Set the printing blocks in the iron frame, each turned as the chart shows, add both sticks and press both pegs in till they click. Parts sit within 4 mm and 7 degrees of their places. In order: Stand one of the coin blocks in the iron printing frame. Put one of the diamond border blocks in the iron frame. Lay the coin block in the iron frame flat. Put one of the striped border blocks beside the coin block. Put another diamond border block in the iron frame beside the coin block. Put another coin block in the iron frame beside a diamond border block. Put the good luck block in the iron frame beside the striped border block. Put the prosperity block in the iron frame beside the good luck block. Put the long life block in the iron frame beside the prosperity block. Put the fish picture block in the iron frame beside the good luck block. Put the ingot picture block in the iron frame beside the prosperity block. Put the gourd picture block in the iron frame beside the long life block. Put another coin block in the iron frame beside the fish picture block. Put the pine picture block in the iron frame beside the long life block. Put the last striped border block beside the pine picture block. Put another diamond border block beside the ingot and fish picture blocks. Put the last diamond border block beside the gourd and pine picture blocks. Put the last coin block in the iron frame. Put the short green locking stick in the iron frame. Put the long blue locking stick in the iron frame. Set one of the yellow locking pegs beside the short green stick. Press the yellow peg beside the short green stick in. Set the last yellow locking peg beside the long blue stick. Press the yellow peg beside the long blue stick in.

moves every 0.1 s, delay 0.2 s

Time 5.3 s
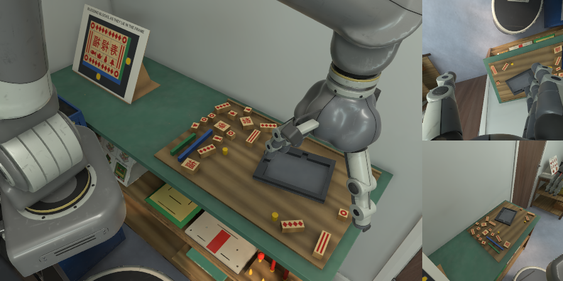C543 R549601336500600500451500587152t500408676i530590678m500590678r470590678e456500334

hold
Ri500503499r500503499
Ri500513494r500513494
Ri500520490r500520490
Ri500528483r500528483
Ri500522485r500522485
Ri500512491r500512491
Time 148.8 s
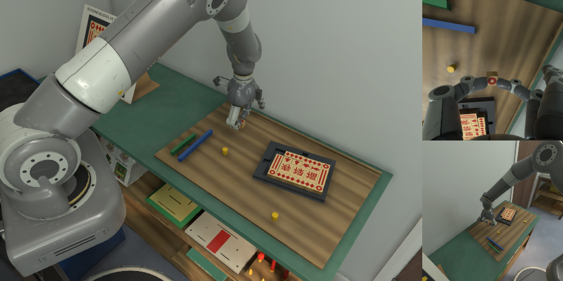C543 R535680462503600505550495586016t500478658i530607669m500518660r470608669e502544392

R541501463499497500500
R538502466500497500500
R533502471
R526502477500499500500
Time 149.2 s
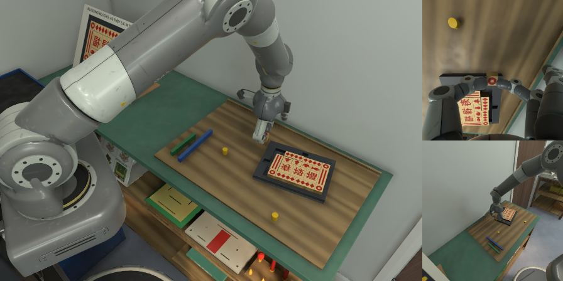C543 R554680446502600505546495589016t500478658i530607669m500518660r470608669e510547381

R517502485
R510502491500499499500
R504502496
R501502499
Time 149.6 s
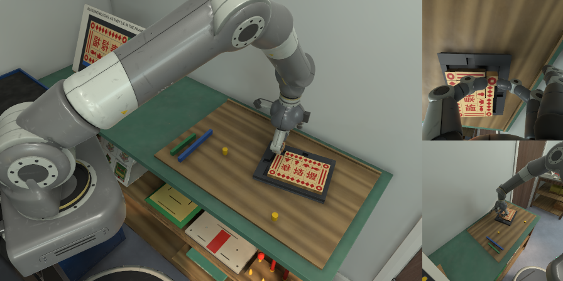C543 R562681438502600505544495589016t500478658i530607669m500518660r470608669e513549376

R500502500
hold
hold
hold
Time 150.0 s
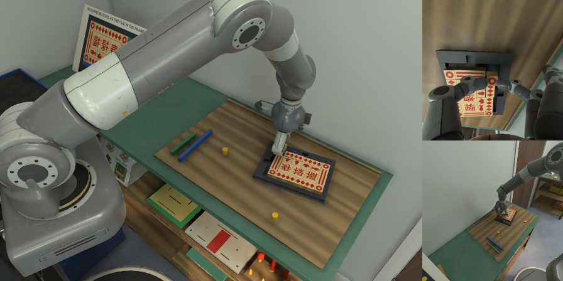C543 R562682438503600505544495589016t500478658i530607669m500518660r470608669e513549376

R499506500
R499512500
R500513500
R500511499
R500507498500499500500
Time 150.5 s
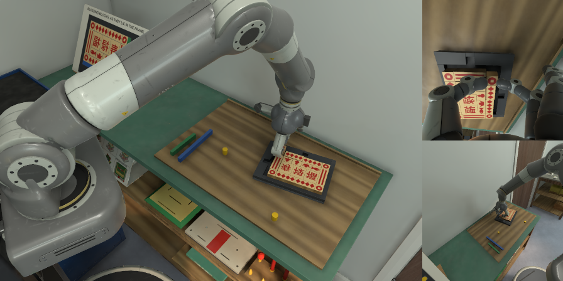C543 R562685438502600505544495589016t500478658i530607669m500518660r470608669e514552377

R501503497t500502500
R501500498t500501500m500499500
R500499499t500499500m500501500
Rt500497500m500502500
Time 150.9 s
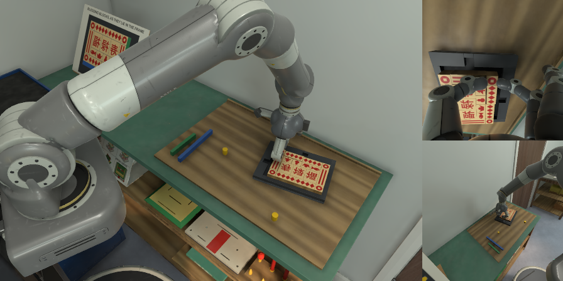C543 R562688437502600505544495590016t500478658i530607669m500518660r470608669e515553376

Rm500503500
Rt500499500i500506496m500503500r500506496
Ri500511493r500511492
R500499500i500513491r500512491
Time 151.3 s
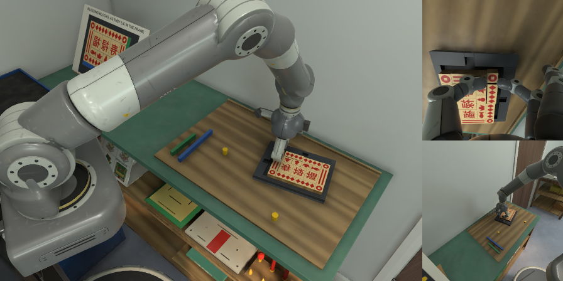C543 R562688437502600505544495590020t500476658i530608669m500520660r470608669e515553376

R500494500i500510492r500510492
R498489500500501500500t500505500i500508494m500495500r500508494
R491490502500506500500
R480494504500513500500t500505500m500495500
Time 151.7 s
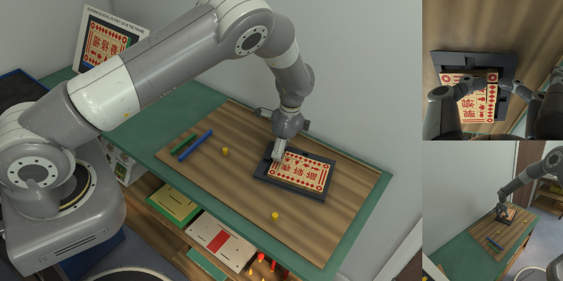C543 R562686437502600505544495590021t500476658i530621660m500521660r470621660e514551376

R464495507500523500500t500500499m500498499r500499501e478476519
R450493510501531500500t500501500m500499500r500499500e468469527
R445493511501534499500t500499500i500499501m500498499r500499501e463470529
R445495511500535499500i500499500m500499500r500501499
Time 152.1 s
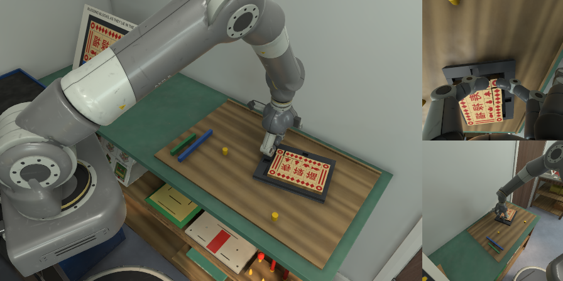C543 R550683439504600505567494574012t500481657i530625657m500516660r470625657e504540383

R444498511500535500500t500501500i500499501m500498500r500501500
R443499512500536500500t500502500i500501499m500501500
R442500512500536500500m500501500
R442501512499536499500r500501499
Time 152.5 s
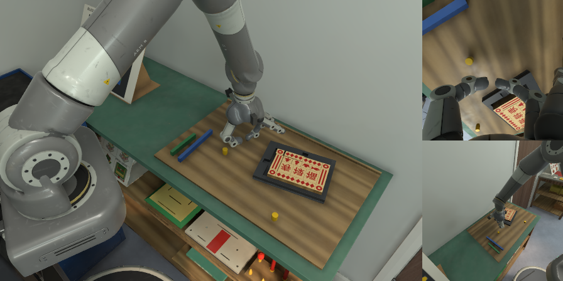C543 R525681444507600503596493529011t500481658i530624657m500514660r470624658e486531397

R442503511499537499500
R443505512500536499500
R449506510499532500500
R458506508499527500500
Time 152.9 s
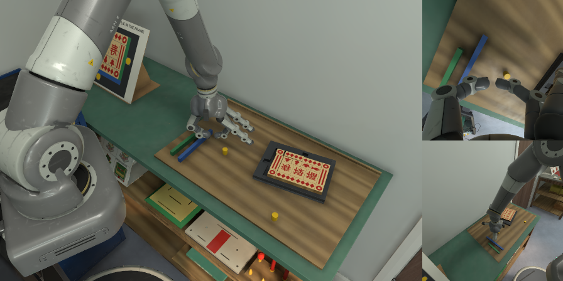C543 R499682449509600498596491472010t500482658i530625657m500516660r470625657e464528410

R470505506500519500500
R480504504500512500500
R490503502500506500500
R496503501500502500500
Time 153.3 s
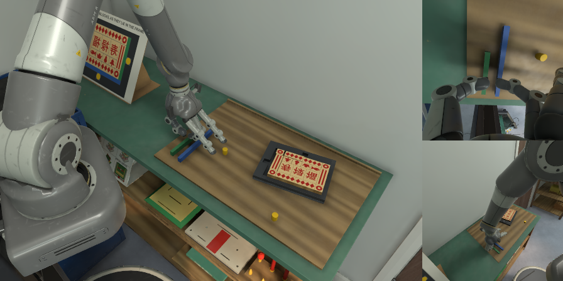C543 R483685452508600495579491439010t500482658i530625657m500516660r470625657e452529416

R499503500
hold
hold
hold
